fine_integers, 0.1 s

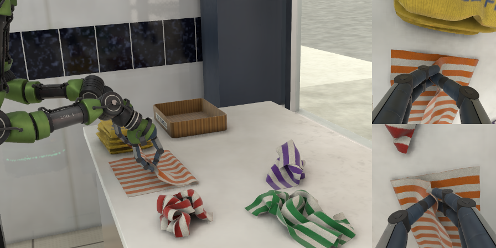R 431 -142 80, 21 1 -98, -97 8 -21, 0, tips 0 -5 146, 12 5 148, -12 4 147. L 414 125 79, 21 0 -98, 97 13 21, 0, tips 0 2 144, 12 1 146, -12 -3 148. Base. Camera 147 -1485 644, 27 91 -30, 95 -30 -5
43099,-14156,8026,-20180,21870,-2050,0,0,-510,14556,1151,477,14832,-1152,439,14676,41449,12472,7873,19683,22351,2087,0,0,194,14400,1151,97,14558,-1152,-331,14773,0,0,0

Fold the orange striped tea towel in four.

40527,-14332,5783,-20198,21868,-2028,0,0,2029,13006,1152,-1895,13590,-1151,-1495,13646,38849,12434,5631,19696,22351,2066,0,0,-1942,13037,1152,1762,13564,-1151,1886,13551,-6,0,0
